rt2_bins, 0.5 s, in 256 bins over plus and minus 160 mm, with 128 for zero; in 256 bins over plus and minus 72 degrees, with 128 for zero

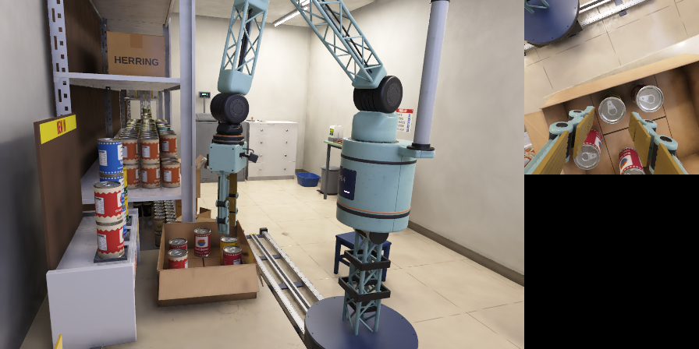R 663 223 878, 0 0 -100, 49 87 0, 61. Base. Camera 869 1215 1244, -29 -93 -21, -96 29 4

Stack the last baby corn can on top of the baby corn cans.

0 128 128 112 128 128 128 167 128 128 128
